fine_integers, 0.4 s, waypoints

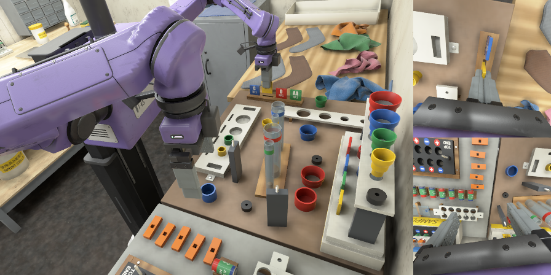R 412 -314 258, 0 0 -100, -13 99 0, 94. L 423 299 71, 0 0 -100, 19 98 1, 5. Base. Camera 579 -599 583, -35 70 -63, 93 32 -16
41203,-31385,25761,1996,-31345,52,9400,42313,29879,7077,2994,31242,77,480,0,0,0

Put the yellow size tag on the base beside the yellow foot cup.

41194,-31402,25712,1998,-31345,48,9400,38569,20111,9107,9819,29844,52,0,5,0,-1
